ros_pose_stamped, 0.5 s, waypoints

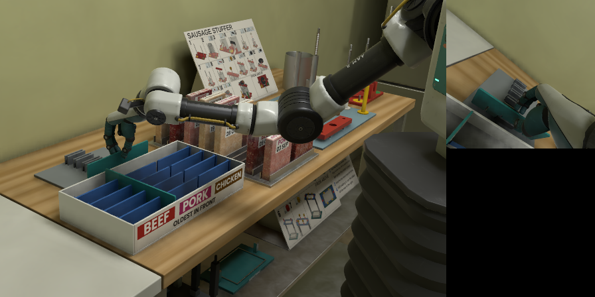R 588 -503 85, 6 -6 -100, 72 -69 9, 13, tips 15 33 125, 24 61 126, 6 60 125, -10 40 66, -21 39 60. Base. Camera 579 782 638, -17 -91 -39, -98 16 6
pose: {position: {x: 0.5877, y: -0.5033, z: 0.0848}, orientation: {x: 0.920, y: 0.390, z: 0.016, w: 0.041}}
gripper: {position: 0.0129}
thumb: {thumb_x: 0.0148, thumb_y: 0.0327, thumb_z: 0.1246}
index: {index_x: 0.0239, index_y: 0.0610, index_z: 0.1257}
middle: {middle_x: 0.0065, middle_y: 0.0602, middle_z: 0.1251}
ring: {ring_x: -0.0100, ring_y: 0.0400, ring_z: 0.0663}
little: {little_x: -0.0214, little_y: 0.0387, little_z: 0.0596}
base: {forward: 0.0000, left: 0.0000, turn_left: 0.000}

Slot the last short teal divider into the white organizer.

pose: {position: {x: 0.5880, y: -0.5029, z: 0.0790}, orientation: {x: 0.920, y: 0.390, z: 0.017, w: 0.042}}
gripper: {position: 0.0057}
thumb: {thumb_x: 0.0148, thumb_y: 0.0387, thumb_z: 0.1246}
index: {index_x: 0.0239, index_y: 0.0549, index_z: 0.1257}
middle: {middle_x: 0.0065, middle_y: 0.0552, middle_z: 0.1251}
ring: {ring_x: -0.0100, ring_y: 0.0401, ring_z: 0.0663}
little: {little_x: -0.0212, little_y: 0.0386, little_z: 0.0597}
